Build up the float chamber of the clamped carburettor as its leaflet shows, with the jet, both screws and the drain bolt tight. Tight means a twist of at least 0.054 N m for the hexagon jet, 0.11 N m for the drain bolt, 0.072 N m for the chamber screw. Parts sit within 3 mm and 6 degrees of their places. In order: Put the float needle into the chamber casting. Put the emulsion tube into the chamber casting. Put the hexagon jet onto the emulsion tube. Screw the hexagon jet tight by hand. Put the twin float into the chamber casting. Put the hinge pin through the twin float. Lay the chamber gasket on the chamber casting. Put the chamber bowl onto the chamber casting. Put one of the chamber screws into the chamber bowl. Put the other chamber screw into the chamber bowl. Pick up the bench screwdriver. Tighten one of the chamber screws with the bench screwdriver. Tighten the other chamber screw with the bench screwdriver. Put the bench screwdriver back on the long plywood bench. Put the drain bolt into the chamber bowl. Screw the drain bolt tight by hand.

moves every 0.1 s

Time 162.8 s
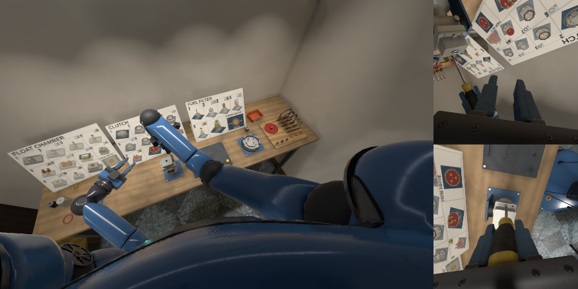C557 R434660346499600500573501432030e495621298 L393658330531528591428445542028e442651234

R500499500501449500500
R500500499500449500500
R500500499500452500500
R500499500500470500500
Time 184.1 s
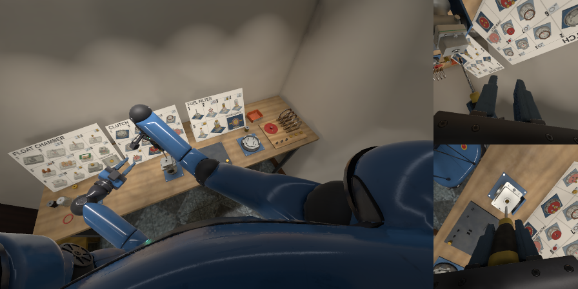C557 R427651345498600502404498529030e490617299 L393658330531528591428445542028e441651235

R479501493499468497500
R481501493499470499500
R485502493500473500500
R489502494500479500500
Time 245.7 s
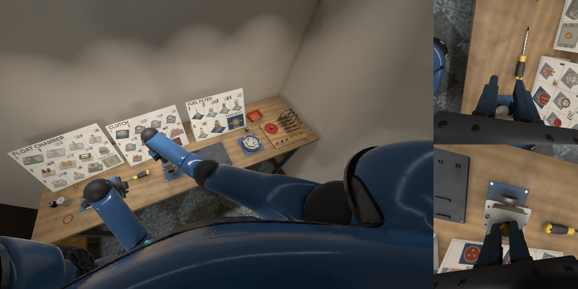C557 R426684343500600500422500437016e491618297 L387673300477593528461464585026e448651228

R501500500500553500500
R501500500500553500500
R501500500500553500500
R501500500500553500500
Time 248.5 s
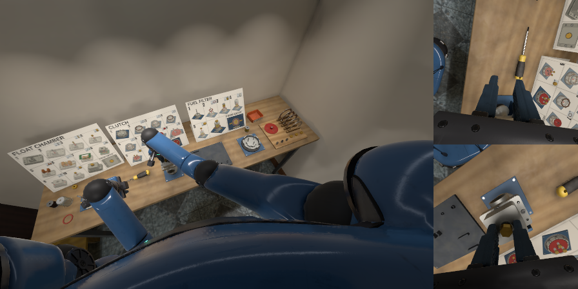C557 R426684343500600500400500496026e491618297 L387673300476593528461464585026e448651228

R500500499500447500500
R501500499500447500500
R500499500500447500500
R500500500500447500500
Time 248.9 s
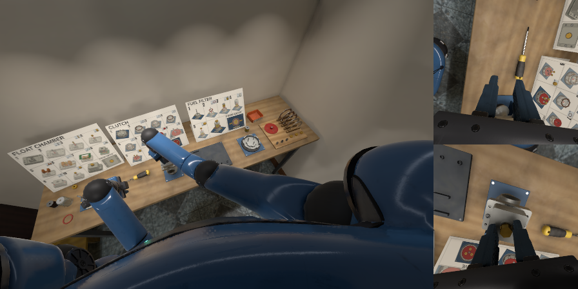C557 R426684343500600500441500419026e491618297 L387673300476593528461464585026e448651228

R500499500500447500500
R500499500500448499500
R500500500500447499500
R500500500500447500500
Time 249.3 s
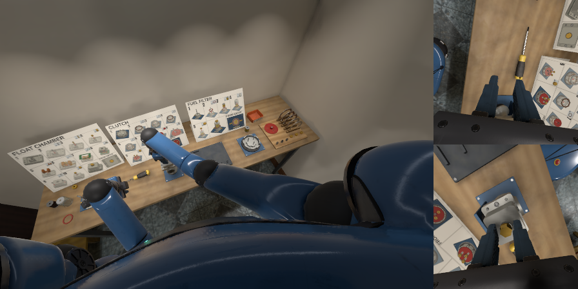C557 R426684343501600500518500402026e490618297 L387673300476593528461464585026e448651228

R500500500500447500500
R501500500500447500500
R500500499500447500500
R500500499500447500500
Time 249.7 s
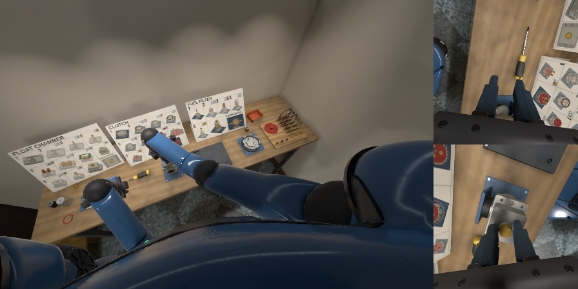C557 R426684343500600500583500444026e491618297 L387673300476593528461464585026e448651228

R500499500500447500500
R500499500500447500500
R500500500500451500500
R500500500500469500500
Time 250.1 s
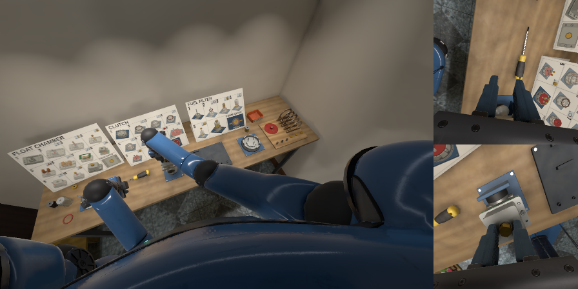C557 R426684343500600500598500519026e491618297 L387673300476593528461464585026e448651228

hold
hold
hold
R501500500500500500474
hold
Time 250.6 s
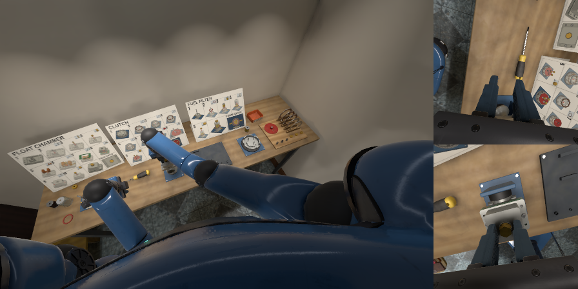C557 R426684343500600500596500529026e491618297 L387673300476593528461464585026e448651228

hold
hold
hold
hold
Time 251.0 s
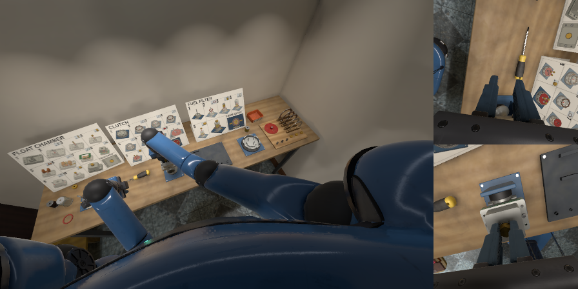C557 R426684343500600500596500529016e491618297 L387673300477593528461464585026e448651228

R501499500500512500500
R501499500500534500500
R501499500500548500500
R501499500500553500500
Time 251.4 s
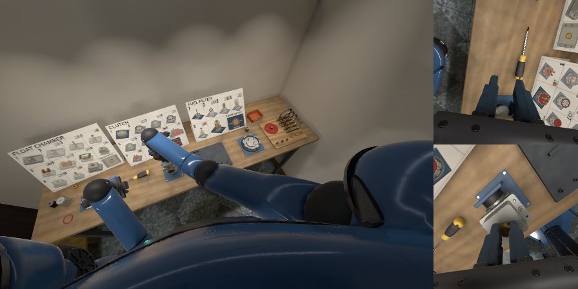C557 R426684343500600500597500476016e491618297 L387673300477593528461464585026e448651228

R501499500500553500500
R501499500500553500500
R501499500500553500500
R501499500500553500500
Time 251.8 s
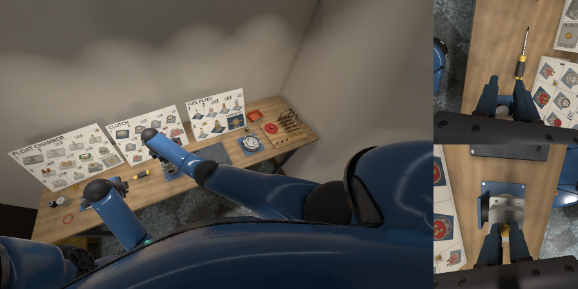C557 R426684343500600500551500414016e491618297 L387673300477593528461464585026e448651228

R501499500500553500500
R501499500500554500500
R501499500500554500500
R501499500500553500500
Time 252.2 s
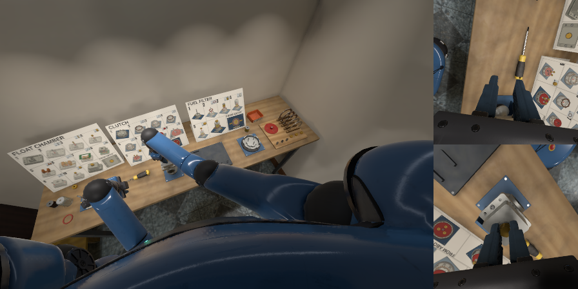C557 R426684343500600500473500404016e491618297 L387673300477593528461464585026e448651228

R501499500500553500500
R501499500500553500500
R501499500500553500500
R501499500500554500500
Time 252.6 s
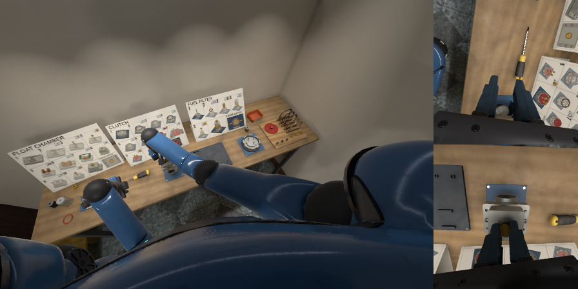C557 R426684343500600500412500453016e491618297 L387673300477593528461464585026e448651228

R501499500500554500500
R501499500500553500500
R501499500500553500500
R501499500500553500500
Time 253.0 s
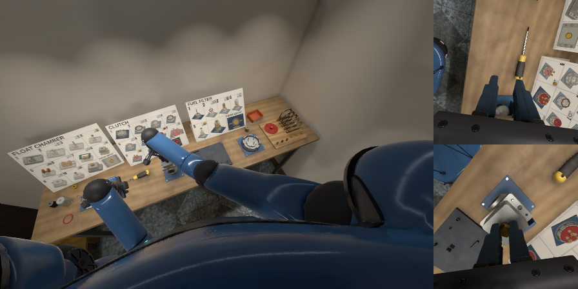C557 R426684343500600500405500532016e491618297 L387673300477593528461464585026e448651228

R501499500500553500500
R501499500500553499500
R501499500500553499500
R501499500500553500500
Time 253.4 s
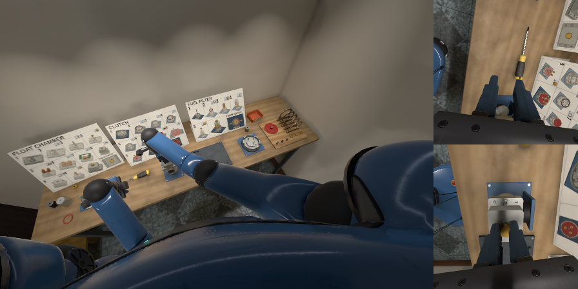C557 R426684343500600500457500590016e491618297 L387673300477593528461464585026e448651228

R501499500500553500500
R501499500500553500500
R501499500500541500514
R501499500500519499510
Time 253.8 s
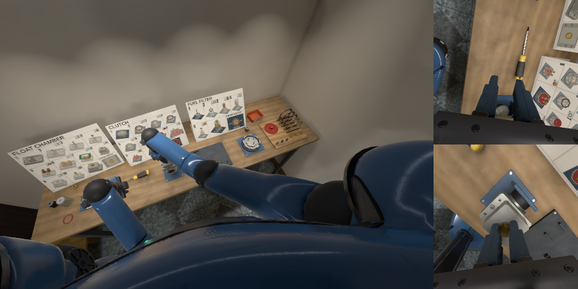C557 R426685343500600500522500598016e491618297 L387673300477593528461464585026e448651228

R501499500500505499500
hold
hold
hold
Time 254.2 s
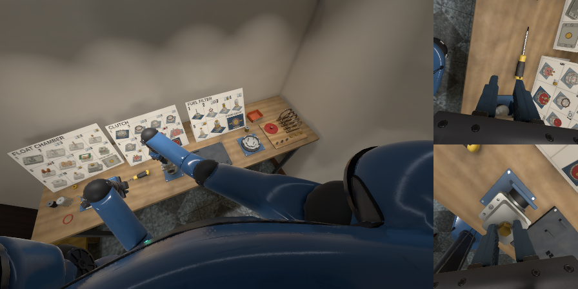C557 R426684343501600500523500597026e490618297 L387673300476593528461464585026e448651228

R500500499500488500500
R499500499500466500500
R500500499500452500500
R500500500500448501500
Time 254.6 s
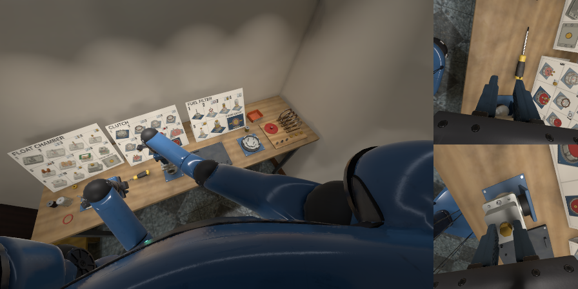C557 R426684343501600500471500596026e490618297 L387673300477593528461464585026e448651228

R500500500500447500500
R500499500500447500500
R500499500500447500500
R501500500500447500500
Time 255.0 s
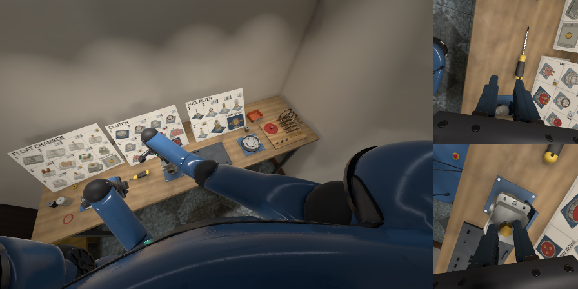C557 R426684343500600500411500545026e490618297 L387673300476593528461464585026e448651228

R500500500500447500500
R500500500499447500500
R500499500499447500500
R500500500500447500500
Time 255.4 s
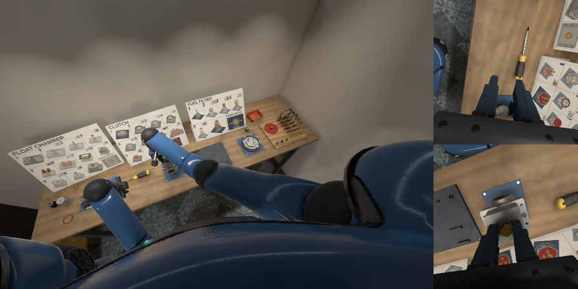C557 R426684343500600500406500467026e490618297 L387673300476593528461464585026e448651228

R500500500500447500500
R500500499500447500500
R500499499500447500500
R501500499500447500500
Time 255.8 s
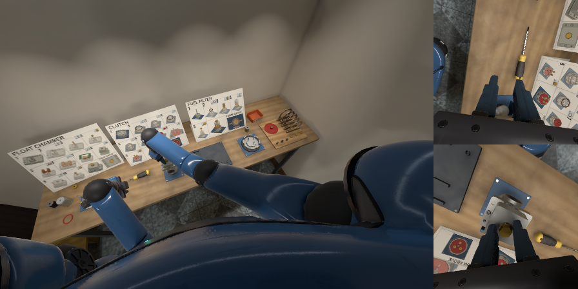C557 R426684343500600500459500409026e490618297 L387673300476593528461464585026e448651228

R501500500500447500500
R500500500500448500500
R500499500500447500500
R500499500500447500500
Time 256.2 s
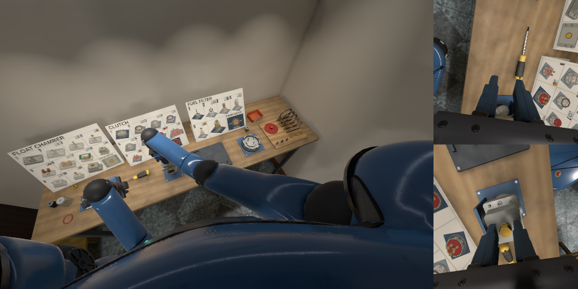C557 R426684343500600500537500407026e490618297 L387673300476593528461464585026e448651228

R500500500500447500500
R500500500500447500500
R500500500500447500500
R500499500500447500500
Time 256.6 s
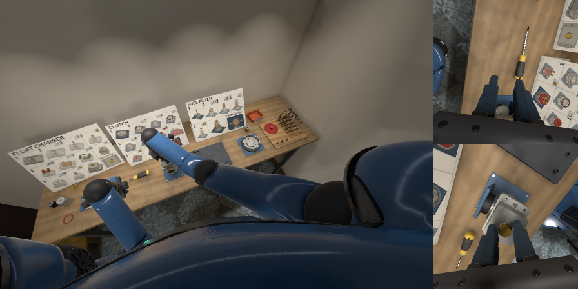C557 R426685343501600500593499462026e490618297 L387673300476593528461464585026e448651228

R500499500500447500500
R500500500500447500500
R500500500500459500500
R500500500500481500500
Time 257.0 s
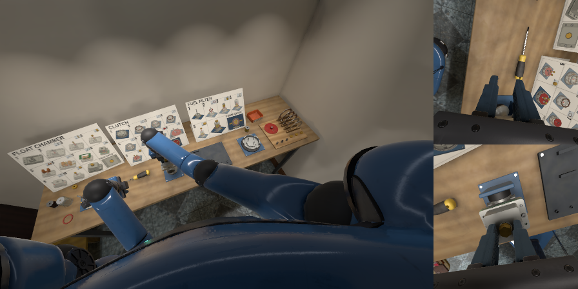C557 R426684343501600500596499528026e490618297 L387673300476593528461464585026e448651228

hold
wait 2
R500499499500500500474
hold
hold
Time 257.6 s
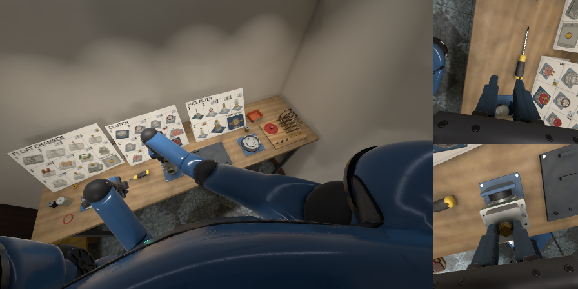C557 R426684343501600500596499529026e490618297 L387673300476593528461464585026e448651228

R501500500
hold
hold
hold
hold
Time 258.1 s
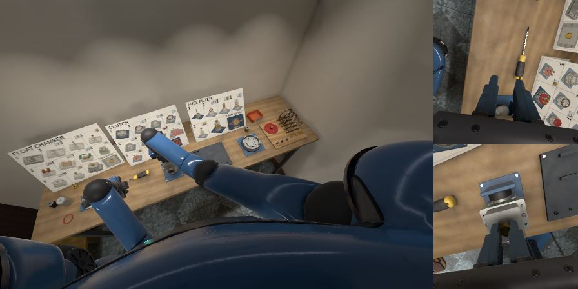C557 R426684343501600500596499529016e490618297 L387673300477593528461464585026e448651228

R501500500500512500500
R501500500500533501500
R501500500500548501500
R501500500500552500500
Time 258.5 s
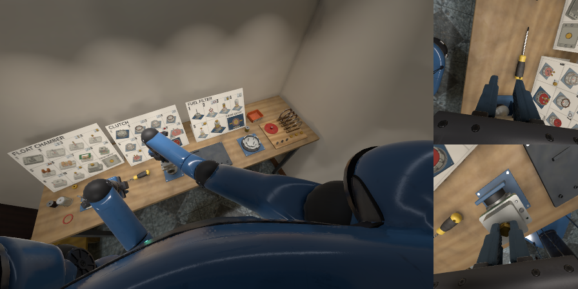C557 R426684343500600500599500486016e491618297 L387673300477593528461464585026e448651228

R501500500500553500500
R501500500500553500500
R501500500500552500500
R501500500500552500500
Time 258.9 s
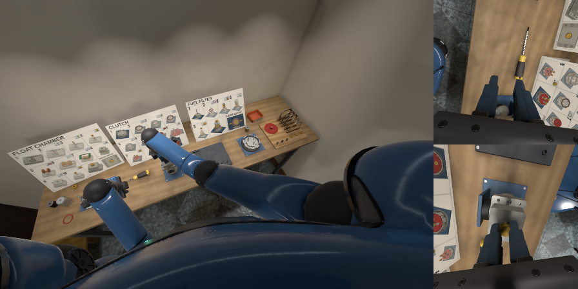C557 R426684343500600500559500419016e491618297 L387673300477593528461464585026e448651228

R501500500499553500500
R501500500499553500500
R501500500500553500500
R502500500500552499500
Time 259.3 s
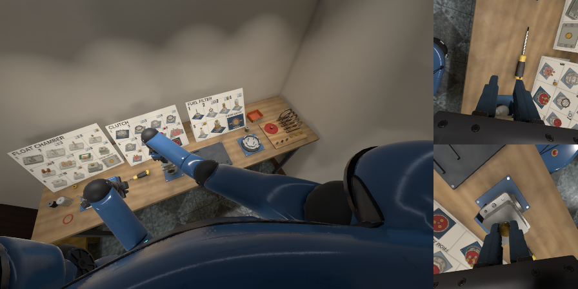C557 R426684343500600500483500401016e491618297 L387673300477593528461464585026e448651228

R502500499500552500500
R501500499500553500500
R501500499499553500500
R501500499499552500500
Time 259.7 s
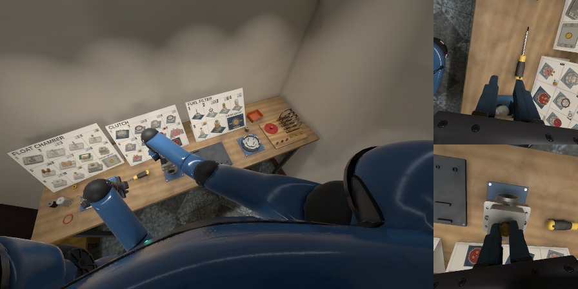C557 R426684343500600500418500443016e491618297 L387673300477593528461464585026e448651228

R501500499499553500500
R501500499499553500500
R501500499499552500500
R501500499500553500500
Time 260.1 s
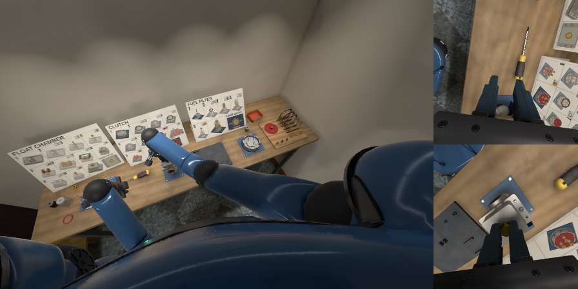C557 R426685343500600500402500519016e491618297 L387673300477593528461464585026e448651228

R501500499500553500500
R501500499499552500500
R501500499499553500500
R501500499500553500500
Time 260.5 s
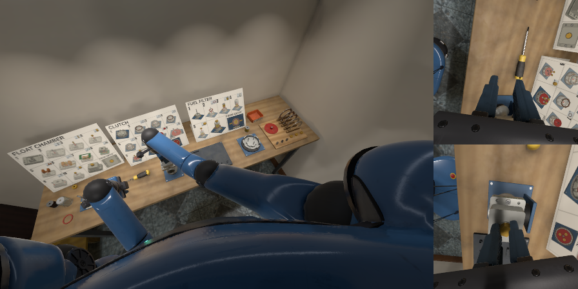C557 R426685343500600500446500584016e491618297 L387673300477593528461464585026e448651228

R500500499500541499514
R500500499500519500510
R500500499500504500500
hold
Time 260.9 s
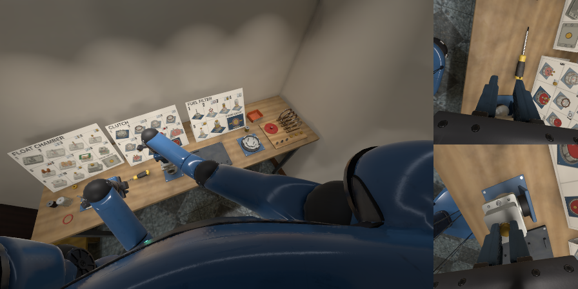C557 R426685343500600500480500598018e491618297 L387673300476593528461464585026e448651228

hold
R500499500500500500500
R500499500500490500500
R500499500500471500500
